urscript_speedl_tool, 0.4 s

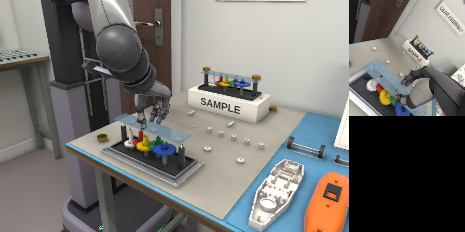R -51 246 538, -8 99 9, 62 -2 78, 24, tips 13 18 104, 20 51 104, 6 58 105, -8 36 48. Base. Camera 342, 0 40 92, 100 0 0

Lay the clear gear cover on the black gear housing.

speedl(in_tool([-0.003, 0.001, 0.016, 0.00, 0.00, 0.00]), a=5)
rq_move(227)
set_thumb([0.000, 0.000, 0.000])
set_index([0.000, 0.000, 0.000])
set_middle([0.000, 0.000, 0.000])
set_ring([0.000, 0.000, 0.000])
set_base([0.000, 0.000, 0.000])
